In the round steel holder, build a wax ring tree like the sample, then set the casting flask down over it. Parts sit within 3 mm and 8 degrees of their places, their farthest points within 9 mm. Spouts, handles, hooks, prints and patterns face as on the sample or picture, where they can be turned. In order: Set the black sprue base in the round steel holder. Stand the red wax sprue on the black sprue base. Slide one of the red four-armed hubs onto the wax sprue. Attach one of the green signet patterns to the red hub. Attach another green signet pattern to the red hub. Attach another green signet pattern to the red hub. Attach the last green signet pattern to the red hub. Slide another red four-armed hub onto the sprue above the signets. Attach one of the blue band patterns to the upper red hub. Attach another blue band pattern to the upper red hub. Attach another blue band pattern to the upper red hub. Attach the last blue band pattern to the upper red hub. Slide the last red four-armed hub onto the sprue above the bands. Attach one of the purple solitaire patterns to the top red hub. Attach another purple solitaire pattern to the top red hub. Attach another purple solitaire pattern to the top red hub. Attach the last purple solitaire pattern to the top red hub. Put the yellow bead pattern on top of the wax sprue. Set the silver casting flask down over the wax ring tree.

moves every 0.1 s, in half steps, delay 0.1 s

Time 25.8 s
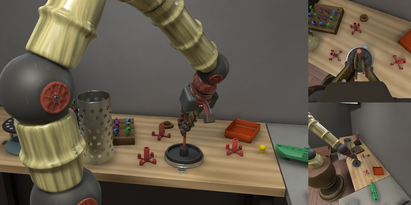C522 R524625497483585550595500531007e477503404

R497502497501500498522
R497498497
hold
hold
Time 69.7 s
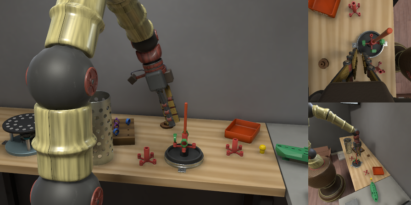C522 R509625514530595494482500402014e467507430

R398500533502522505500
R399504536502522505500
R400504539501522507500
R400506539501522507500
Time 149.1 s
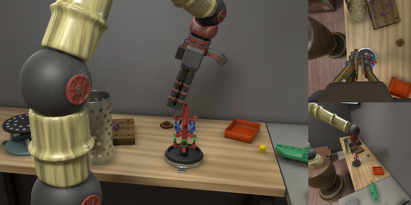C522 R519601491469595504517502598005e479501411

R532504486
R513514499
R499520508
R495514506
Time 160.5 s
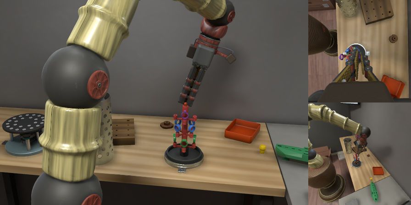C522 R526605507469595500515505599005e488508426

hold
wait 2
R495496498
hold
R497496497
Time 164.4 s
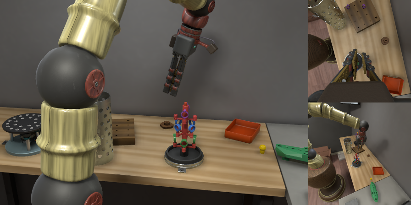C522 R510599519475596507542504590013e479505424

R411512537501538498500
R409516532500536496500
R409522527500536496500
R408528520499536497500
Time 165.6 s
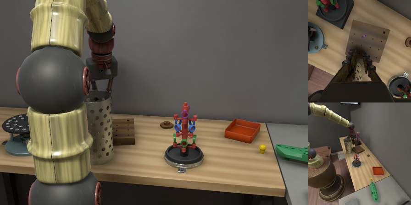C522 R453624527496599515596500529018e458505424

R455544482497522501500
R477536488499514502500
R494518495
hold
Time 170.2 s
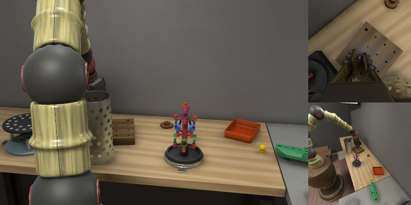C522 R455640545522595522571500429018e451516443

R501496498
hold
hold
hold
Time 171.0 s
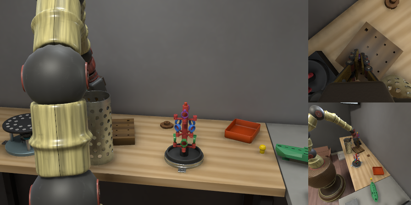C522 R455640546522595522571500429005e451516443

hold
R501484498
R503470497
R507456494
R512450488
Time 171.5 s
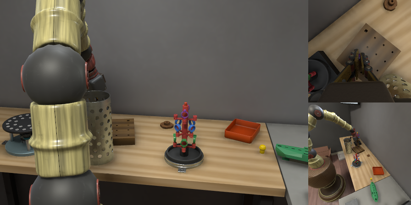C522 R456635545522595522571500429005e452514441

R528444475
R548440462
R563440451499492502500
R572444447499484502500
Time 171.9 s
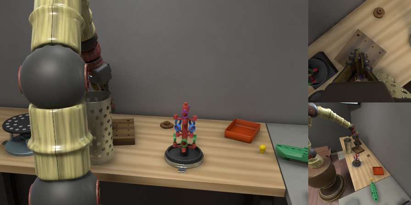C522 R465623538521595523573500431005e456507429

R575450444500478500500
R576456442500474500500
R577460440500472500500
R579462441498470499500
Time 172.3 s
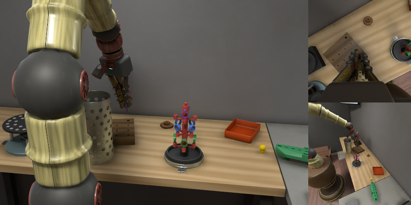C522 R481614525515595527584502446005e461501413

R578466438499470497500
R577468436499470497500
R577466436500470500500
R574464437498470499500
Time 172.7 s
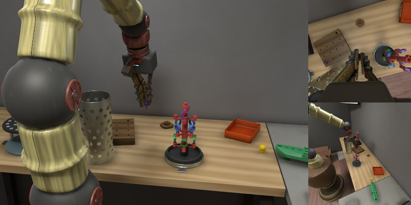C522 R498607512508595530594503467005e463498399

R571466440498472499500
R564472445498476499500
R551484459498484499500
R538494473498492499500
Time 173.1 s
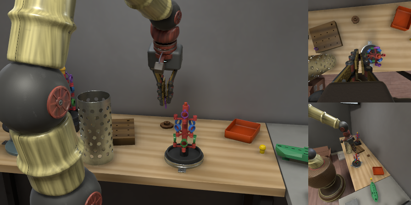C522 R512601500502595531599503484005e463497394

R526508490
R517518501
R510514502
R503504499
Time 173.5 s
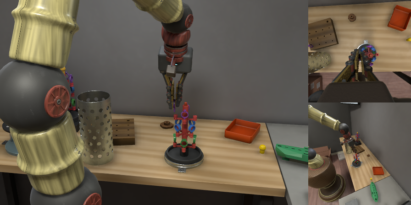C522 R516605500502595530599503485005e465498396

hold
hold
hold
hold
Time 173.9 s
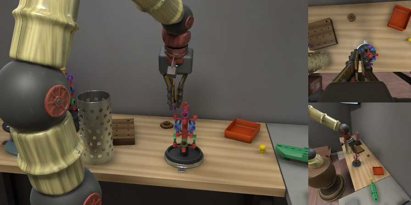C522 R516605500502595531599503485005e465498396

hold
R496496498
hold
hold
hold
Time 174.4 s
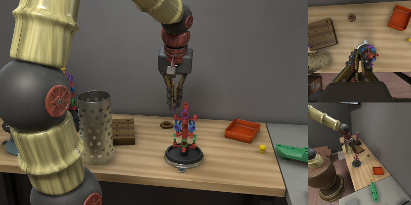C522 R516604500502595531599503485005e464498396

R503500499
R504504500
R504506502
R500506500
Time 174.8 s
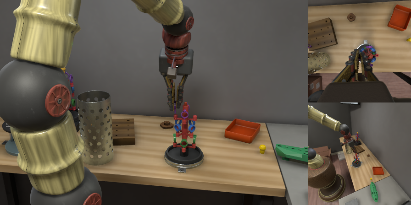C522 R516606500502595530599503485005e465498397

R499508497
R499508497
R499510497
R499514497
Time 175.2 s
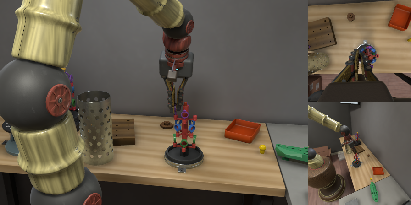C522 R516608500502595531599503485005e466498398

R499514497
R499514497
hold
hold
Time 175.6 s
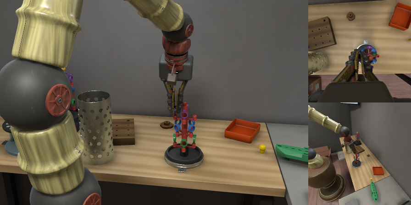C522 R516609500502595531599503485005e466499398

hold
R499504497500500500510
R499500497500500500507
hold
R499500497
hold
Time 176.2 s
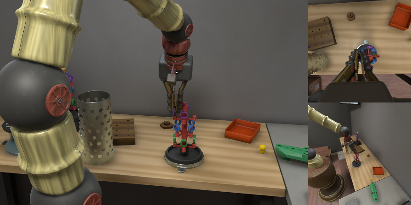C522 R516610500502595531599503485009e466499398

hold
hold
hold
hold
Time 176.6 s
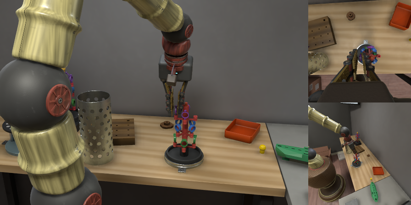C522 R516610500502595531599503485013e466499398

R499480493
R496466489
R489458486500502500500
R481462489500506500500
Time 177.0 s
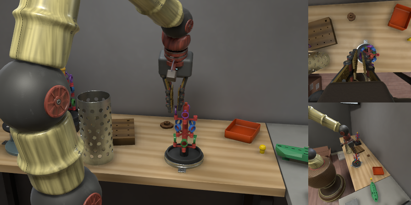C522 R515605499502595531599503484013e464498394

R471476500500518500500
R465492511500532500500
R462502516500536500500
R464504517500536500500
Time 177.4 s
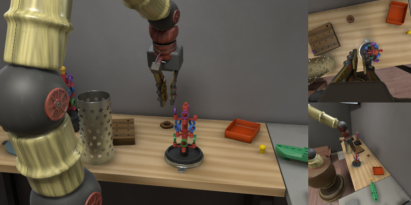C522 R508602501509595530594502465013e461497392

R467504516500538500500
R468504518500538500507
R467506520502536501500
R468508518501536503500
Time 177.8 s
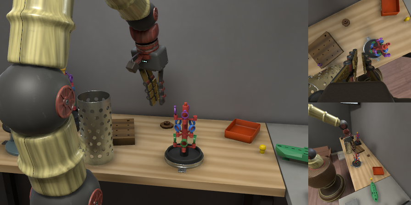C522 R501604505518595526580501441013e461497395

R468508518499538502500
R469506521500538500500
R469508521502536501500
R470508519502536501500
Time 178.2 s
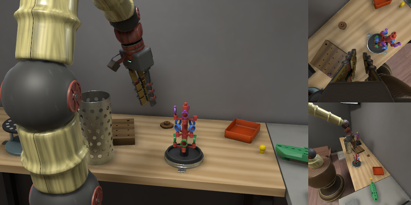C522 R494606510524595520561501421020e461498401

R470508519500538500500
R470510519500538500500
R470512519501536503500
R470510519501536503500
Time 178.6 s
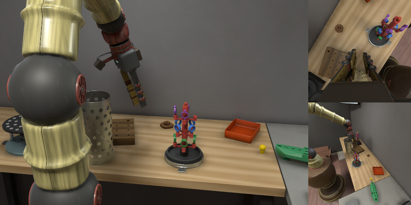C522 R487609515529595512536501407020e460500411

R469510517500538500500
R469510517500538500500
R468512518500536500500
R469512517502536501500
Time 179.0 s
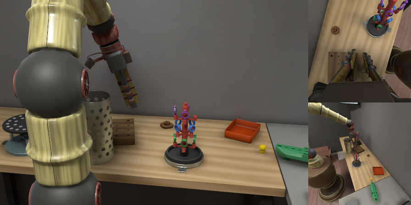C522 R480612519531595503508501400020e459503421

R469512515502536501500
R468510514499536502500
R468512514499536502500
R468514514500536500500
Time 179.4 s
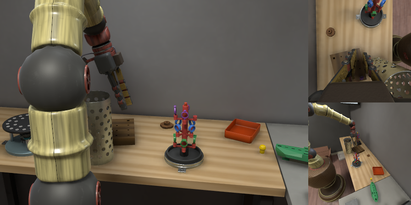C522 R473615523531595494481501402020e456507430

R466512511500536500500
R465512509502536501500
R464514506501538503500
R465514504499538502500
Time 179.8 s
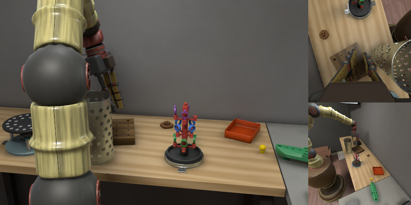C522 R465618526528595486454501411020e454511438

R465514504500536500500
R465516504500536500500
R464516502501536503500
R465516500501536503500
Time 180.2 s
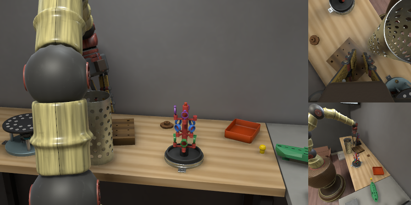C522 R457622527523595479431501427020e452515445

R465514495499536502500
R466516493500536500500
R468520494500538500500
R470522493501536503500
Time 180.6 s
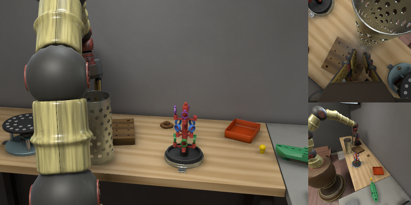C522 R449627526516595473414501450020e450518449

R481526494501528503500
R490528493500520500500
R495518496500510500500
R501504498
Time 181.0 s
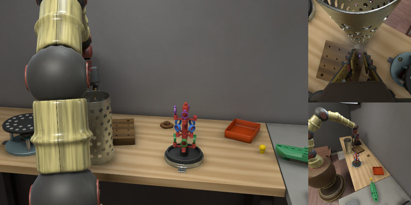C522 R446633525512595471407501464020e450520451

hold
hold
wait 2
R503496499
R505496498
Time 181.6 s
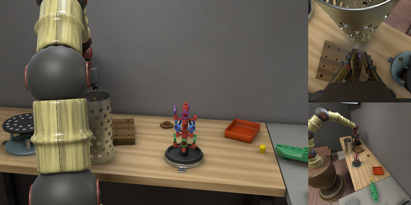C522 R446632525512595471407500464020e450520451

hold
hold
hold
R501508498500504500500
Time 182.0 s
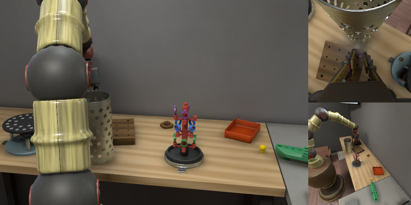C522 R446632525512595471407500464020e450520451

R502518496500506500500
R502524496
R501522498
R501520498
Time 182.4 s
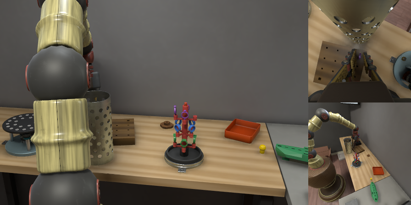C522 R446637525511595471406500466020e450522453

R501518498
R502510496
hold
R503496499
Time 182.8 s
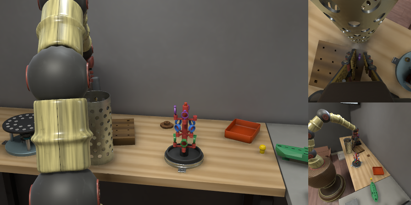C522 R446640525511595471406500466020e450522454

R503496499499502502480
hold
R501498498502500501500
hold
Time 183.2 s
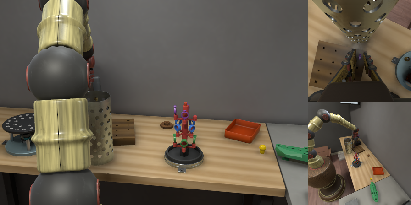C522 R446640525510595471406500467020e450523454

hold
hold
hold
hold
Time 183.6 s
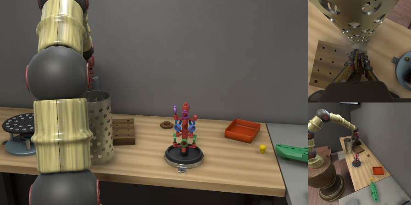C522 R446640525510595471406500467005e450522454

hold
hold
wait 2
R501484498
R503470499
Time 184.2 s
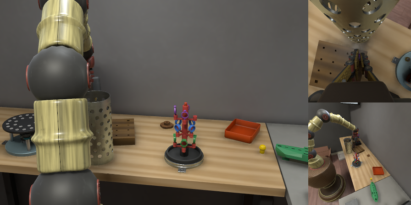C522 R446640525510595471406500467005e450522453

R508458497500502500500
R519452496
R543448497500506500500
R566448494500512500500
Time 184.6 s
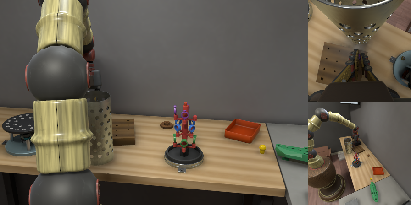C522 R449631525510595471405500468005e453518450

R585448492500514500500
R592446490498514499500
R592442490499514497500
R590444490499516497500
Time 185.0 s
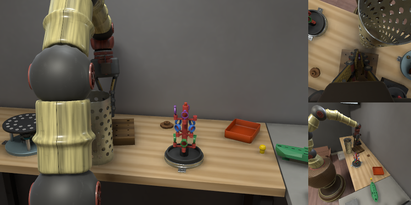C522 R467620524506595470402500478005e461515445

R591444488499516497500
R592446486499514497500
R590446485501514498500
R591446483501514498500
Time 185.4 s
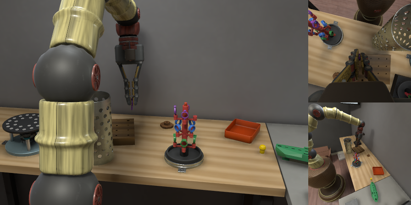C522 R487609521504595469401501490005e469512442

R590448479499514497500
R590452474499514497500
R592456471499516497500
R592462466499516497500
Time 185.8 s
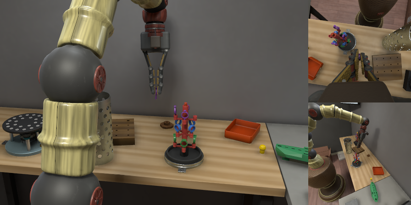C522 R507598517501595470400501501005e476511439

R590474459499514497500
R587486451499514497500
R575506444499514497500
R560524444501512498500
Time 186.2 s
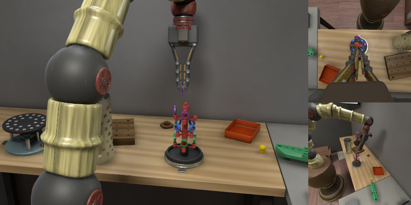C522 R527594508498595469401502513005e484510435

R536532455
R512532468
R493532482498500499500
R485526489
